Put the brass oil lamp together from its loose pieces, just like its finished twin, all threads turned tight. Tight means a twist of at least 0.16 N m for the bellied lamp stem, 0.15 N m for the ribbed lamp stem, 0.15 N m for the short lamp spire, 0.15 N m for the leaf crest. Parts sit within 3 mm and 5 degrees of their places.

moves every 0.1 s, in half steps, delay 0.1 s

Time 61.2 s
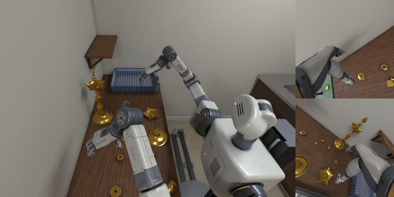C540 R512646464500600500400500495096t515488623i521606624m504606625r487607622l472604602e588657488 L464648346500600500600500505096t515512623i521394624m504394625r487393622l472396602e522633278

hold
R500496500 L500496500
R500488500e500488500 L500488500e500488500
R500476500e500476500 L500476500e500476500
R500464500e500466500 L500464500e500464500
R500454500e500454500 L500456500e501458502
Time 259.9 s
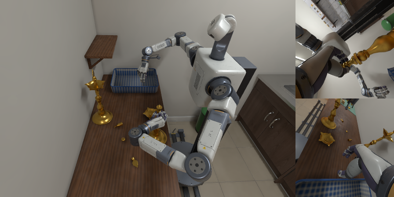C540 R502680528500600500471500404055t515512624i524581626m506581625r490540566l479539559e577617589 L525668418512500599401504512017t516470624i524437625m507439625r490457556l478459551e557650326

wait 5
Lt496479493m499512495
hold
R501498497500498500500t500505500i500495500m500495500 L501500502t497485495i499506498m499508496
R505496487500490500500 Lt499496499i500502500m500503499
R508490470500480500500t500501500i500499500m500499500 Lt500501500i500499500m500499500
R513482443500462500500t500511498i499495499m500496499r500501499l500501499 Lt500503500i500497500m501497500
R517474419500448500500t500501500i500498500m500499500r500501500l500501501 L500498500t500505500i500494500m500493500
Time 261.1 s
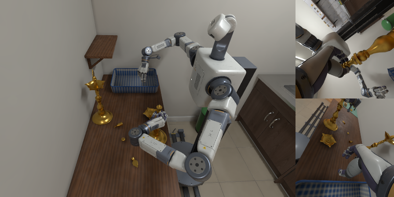C540 R504679523500600500481500402048t515516624i524578626m506578625r490540566l479539559e572618588 L525668418512499599401504512020t516472624i524436625m506438625r490457556l478459551e557650327

R519468405500438500500t500509499i499494499m500495499r500500499l500501499 L499498498t499518500i500482500m500481500r500502504l501502502
R521468399500436500500t500496501i500501500m500501501r500500501l500500501 L498496492t499530499i500472500m500474500r500501504l500502505
R522466397500434500500e396512454 L498498477t499523500i500478500m500476500r500502507l500501504
R521468399499434498500e394510444 L495500461t499512500l500501503
R520466398499434498500e390508430 L492504446497498495500t500501500r500501505l501500504
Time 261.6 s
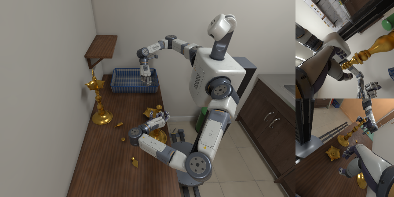C540 R509671498499600500537501407043t515518624i523575625m506576625r490540566l478539559e547622578 L525667415512500599401503512076t515500624i524408625m507410625r490459562l478460555e558648325

R520468398500436500500l501500500e390502417 L492510446493496486500t500499500r500500502
R522468397500434500500 L491520458482490471500r500500502
R523468399500434500500 L490526474474486459500l500500502
R523466399499434498500 L491532485470482450500
R521468399500436500500 L490534489467480445500
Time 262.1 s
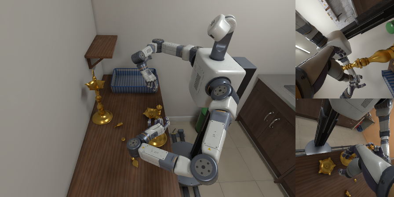C540 R515662472500600500583500444044t515517625i523576625m506577625r490540566l479539560e521622553 L522672404505512599404527502077t515499625i524407625m507407625r490460566l479461559e562646322

R520468398500436500500e428484361 L490536489465480444500
R522468397500436500500e442476357 L489534490466480445500
R523468399500434500500e456476355 L489534490466480445500
R525468398500434500500e469458349 L487536491467480445500
R522466397500434500500e485428350 L487536491467480445500e503496496
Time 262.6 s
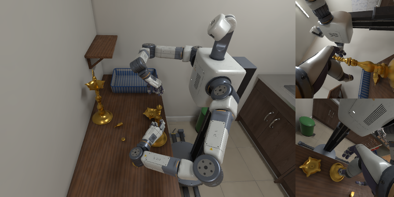C540 R520654445500600500600500500044t515517625i523576625m506577626r490540566l479539560e506616515 L519683401501541591431567471078t515500625i524407625m507407625r490460566l479461560e564644320

R521468399500436500500e503424355 L487534491466480445500e502488495
R521476408498440501500e516432369 L487534491466480445500
R519488423498450501500e523448385 L485534492466480445500
R511510448500466500500e520476424 L486536493466480445500
R505528473500482500500e510504460 L484536494466480445500
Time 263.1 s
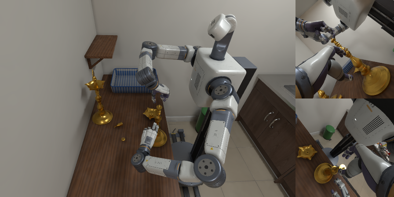C540 R525648421500600500587500550044t515517625i523576625m506577626r490540566l479539560e510601484 L516693398513563576476577440078t515500625i524407625m507407625r490460566l479461560e564642320

R500538491e501518488 L484536499466480445500
R499534498497498499500e498518496 L484532508466480445500
R499524503 L490526520465480444500
R501512502 L492522530467480445500
L494518538467480445500
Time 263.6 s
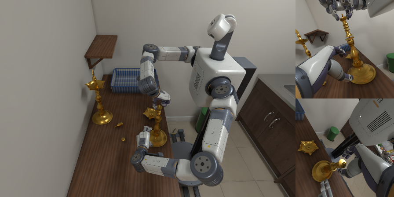C540 R526655419500600500584500555044t515517625i523576625m506577626r490540566l479539560e510604482 L513702400536572559523554419078t515500625i524407625m507407625r490460566l479461560e559640321

L495518540466482447500
L496518539467482449500
L499520540472484454500
R500500500 L509522533481488469500
L517526527490494483500
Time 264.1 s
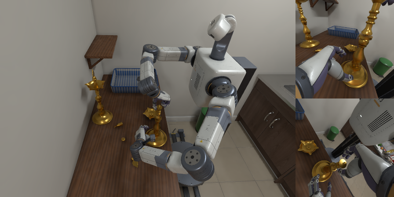C540 R526656419500600500584500555044t515517625i523576625m506577626r490540566l479539560e510604482 L513707410559565547552514416078t515500625i524407625m507407625r490460566l479461560e551637325

L526528523495496494500
L529530524
L530530521500500500500
L527530520
L525526519
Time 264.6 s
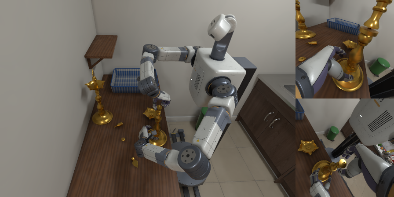C540 R526656419500600500584500555044t515517625i523576625m506577626r490540566l479539560e510604482 L520714416561564546554508416078t515500625i524407625m507407625r490460566l479461560e550641327

L521520517
L514514511
L506508504
hold
L500500500
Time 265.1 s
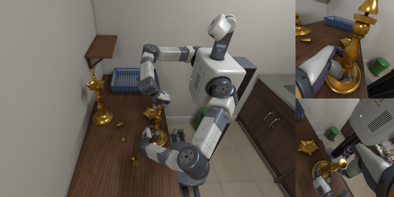C540 R526656419500600500584500555044t515517625i523576625m506577626r490540566l479539560e510604482 L524718419561564546554509416078t515500625i524407625m507407625r490460566l479461560e551643328

hold
hold
hold
Re498516501
Re497530499
Rt500506500i500496500m500495500e497538499
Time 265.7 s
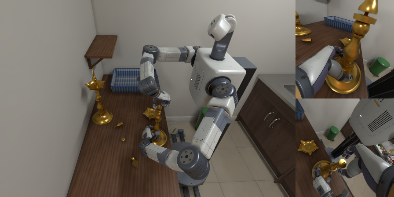C540 R526656419500600500584500555044t515517625i523576625m506577626r490540566l479539560e509607482 L524718419561564546554509416078t515500625i524407625m507407625r490460566l479461560e551643328

R497502499501502502500
R495500498501504502500i500496500m500495500
R495500498500508500500t500505500i500496500m500495500
R497500499500514500500t500505500i500496500m500495500
R500500500500530500500t500505500i500496500m500495500
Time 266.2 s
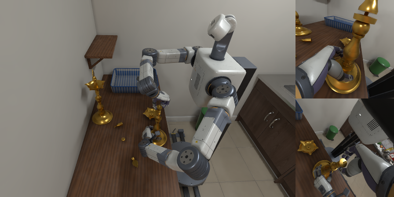C540 R525656419500600500587500549030t515524625i523570625m506569626r490540566l479539560e509611483 L524718419561564546554509416078t515500625i524407625m507407625r490460566l479461560e551643328

R500500500500546500500t500500499i500496500m500499499
R498502501500572500500t501504499i500499500m500498499r500500499
R498502501500594500500t501510498i500498499m500496498r500500498l500500498e485508582
R498500501500606500500t502515497i499496499m500493498r500500497
R498500501497610499500i499494499r500500497l501500497e494488605
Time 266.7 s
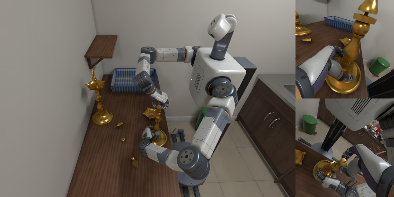C540 R524656419499600501599501483028t515527624i524569625m506568625r490540565l479539558e506612499 L524718419561564546554509416078t515500625i524407625m507407625r490460566l479461560e551643328

R498500501497608499500m500492498r500500497
R500500500500608500500t501512497r500500497l501501498
R500500500500604500500i499493498r500500497l500500498e511452581
R498500501498598501500r500500497l500500498
R498500501498590501500
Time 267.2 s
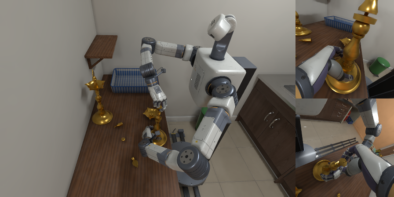C540 R524656419500600501545501411027t516527624i524569625m506568625r490540560l479540555e508602521 L524718419561564546554509416078t515500625i524407625m507407625r490460566l479461560e551643328

R498500501498580501500m500493498r500501497l500501498e522416518
R498500501500574500500
R498500501499570498500e516442492
R500500500499572498500t500513497r499501498l500501498e500494491
R498500501500572500500e485540487
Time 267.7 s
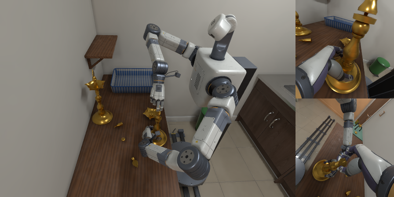C540 R525656419500600500479500402027t516526624i524569625m507568626r490541557l479541552e512587522 L524718418561564546554509416078t515500625i524407625m507407625r490460566l479461560e551643328

R498500501500580500500e482544466
R498500501500592500500r500502499
R498500501500602500500
R498500501500608500500e503476395
R498500501500610500500
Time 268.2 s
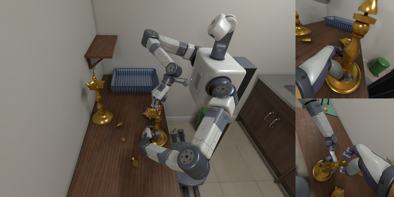C540 R525656419500600500414500449027t516526625i524569625m507568626r490543556l478541551e509590506 L524718419561564546554509416078t515500625i524407625m507407625r490460566l479461560e551643328

R498500501503610501500e519472385
R498500501503610501500
R498500501503608501500e521498408
R498500501500590500500
R499500503500548500500
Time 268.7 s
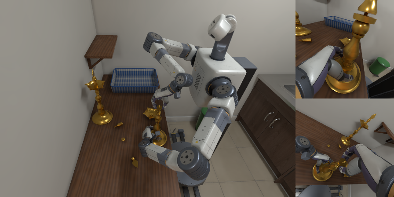C540 R525656419500600500408500539027t515526625i524568625m507567626r490543556l478541551e513588481 L524718418561564546554509416078t515500625i524407625m507407625r490460566l479461560e551643328

hold
hold
hold
R497500504500496500500t500508499i499497500m500497499 Lt500496500i500505500m500505500
R497500504500490500500t500501500i500499500m500499500
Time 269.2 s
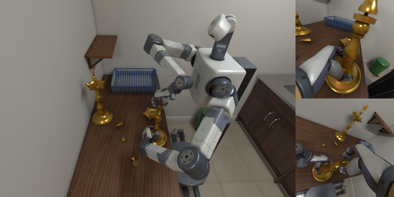C540 R525656419500600500411500545027t515525625i524568625m507567626r490543556l478541551e514589480 L524718419561564546554509416076t515499625i524408625m507407625r490460566l479461560e551643328

R497500504500472500500t500498500i500502500m500502500 L498502501t500496500i500505500m500505500
R498500501500452500500t500497500i500504500m500504500 Lt500496500i500505500m500505500
R498502501501424497500t499494499i500507500m500508500r500499502l500499501 L498500501t500496500i500505500m500505500
R499502503501402497500i500504500m500506500r500498504l500499503e475522587 Lt500496500i500505500m500505500
R499500503500392500500t499497499i500502500r500496505l500499503 Lt500496500i500505500m500505500
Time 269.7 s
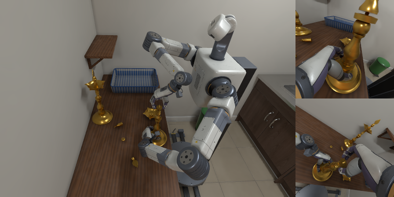C540 R525656419501600501400501495040t515519625i524574625m507574626r490542558l478541552e511589492 L524718418561564546554509416061t515493625i524417625m507416625r490460566l479461560e551643328

R498500501498388501500t499500500r500498506l501499506 Lt500496500i500505500m500505500
R500500500497388499500t500501500r500500504l501499504 Lt500496500i500505500m500505500
R500500500497392499500r500501503l500500503e500524608 Lt500496500i500505500m500505500
R499498498497398499500r500500502l500500502 Lt500496500i499500500m500505500
R499498498497406499500r500500502 Lt500496500m500505500
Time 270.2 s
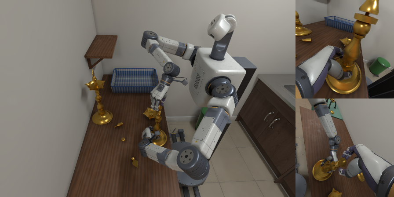C540 R524656420500600501441500419041t515519624i524574625m507575626r490541564l478540557e508595514 L524718419561564546554509416050t515487625i524422625m507423625r490460566l479461560e551643328

R501500497499412498500r500500502 Lt500496500i500499500m500505500
R499500498499416498500l500500501 Lt500495500m500505500
R498500496497418499500 Lt500501500m500502500
R499500498498416501500e490564494 Lt501490498i499506499m500505498r500500499l500500499
R499500498500412500500 Lt502477495i499512498m499511496r500500497l500500497
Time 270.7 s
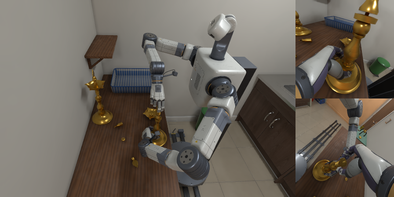C540 R524656419500600500522500402041t515519624i524574625m507575626r490541566l478539559e508605524 L524718419561564546554509416045t515484624i524421625m507427626r490460566l479461560e551643328

R499500498500406500500 Lt503465490i498518497m499516494l501500497
R501500497500398500500 Lt504469491m499516494r500500497
R503500496500390500500 Lt505469491i498520497m499518494r500500497l501499497
R501500497500388500500e496516407
R502500499500388500500 Lr500500497
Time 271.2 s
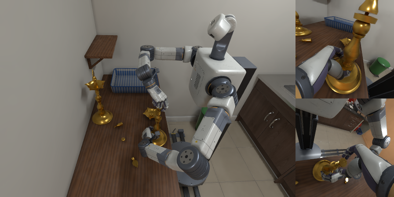C540 R525656419500600500591500458041t515519624i524574625m507575626r490541566l478539559e506617506 L524718419561564547554509416040t514480624i523422626m507428625r490460561l479460555e551644328

R502500499500388500500e506476400 Li498520496r500500497l500500498
R502500499501390502500e513442405
R500500500501390502500e518434407 Lm499518493r500499497l500500498
R500500500501410502500e519456427
R500500500501450502500
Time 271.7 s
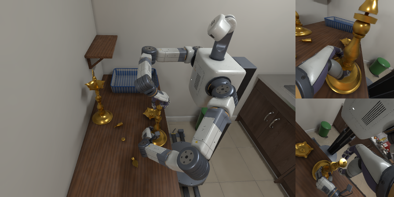C540 R525656419501600500587500549041t515519624i524574625m507575626r490541566l478539559e509607483 L524718419561564547554510416040t513480624i523422626m507428625r491459557l479460552e551644328

R498502501 Lt506469491r499499499l500499499
hold
hold
R500500500500502500500t500505500i500495500m500494500 Lt507469491r500498499l500499499
R500500500500506500500
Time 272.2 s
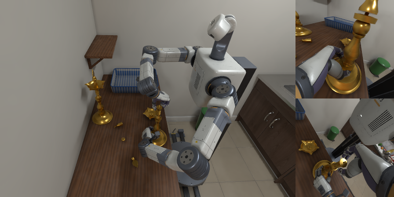C540 R525656419500600500584500554040t515519624i524574625m507575626r490541566l478539559e510606482 L524718419561564547554510416040t514480624i523422626m507428625r490458556l478459551e551644328

R500500500500510500500i500495500m500494500
R500500500500514500500t500504500i500495500m500494499
R500500500500530500500t500504500i500495500m500499499
R498500501500550500500t500501500i499500500
R498500501500576500500t501504499i499498499m499497499l501500500e487500566
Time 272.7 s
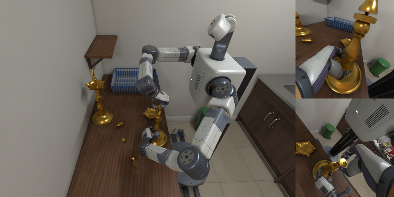C540 R525656419500600500594500534029t515524625i524568626m507569625r490541566l478539559e508608487 L524718419561564547554510416040t514480624i523422626m507428625r490457556l478458551e551644328

R497502499500596500500t501508498i499496498m499493498r500500497l501500498
R497500499500606500500t501509498i499495499e490488597
R498500501498608501500t501509498i499494499m500493498r500500497l501500497
R496500502498610501500t501509498i499493499m500492498r500500497e503472600
R494500501498610501500t501510498i499492498r500500497l501500498
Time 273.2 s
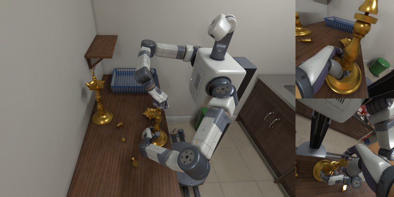C540 R525656419500600501584501446027t515526624i524568626m506569625r490540562l479539556e507604510 L524718418561564547554510416040t514480624i523422626m507428625r490457556l478458551e551644328

R494500501498606501500r500500497l500500498e519432573
R495502503498600501500t500509498r500500497l500500498
R495500503498586501500l500500498e532398527 Lt507468491m498517494
R495500503500570500500t499510498m500493498r500501497l500501498
R495502503500560500500e546386476
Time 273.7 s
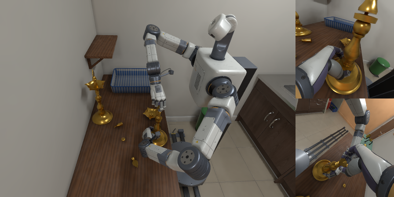C540 R525656419500600500517500402027t516526624i524568625m506568625r490540559l479540553e513583520 L524718418561564547554510416040t515481624i523422626m507429625r490457556l478458551e551644328

R493502503500558500500e557378458
R494502505501556502500t498510497r499501499l500501499e549406459
R495502504503552501500e522460476
R494502505501552502500e495508494
R492502506501552502500r500501499l500501499e477536502
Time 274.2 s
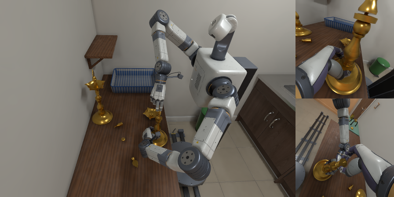C540 R525656419501600500469500405027t515526624i524568625m506568625r490542557l478541552e521566514 L524718418561564547554510416040t515481624i523423626m507429625r490457556l478458551e551644328

R492502506501568502500e467552491
R494502505501588502500e478532457
R495502503501604502500e497500419
R496502502503610501500 L498502501
R496502502503610501500e499518399
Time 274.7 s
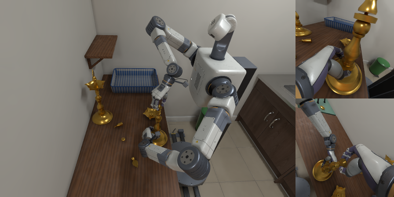C540 R525656419501600499411500455027t515525624i524567625m506567625r490542556l478542551e517571501 L524718418561564547554510416040t516481624i523423626m507430625r490457556l478458551e551644328

R497502504501608502500e475574410
R495502504501608502500t499512497i499495499m500495498r500501500e466610419
R496502506502608499500
R498502505503580501500
R500500504
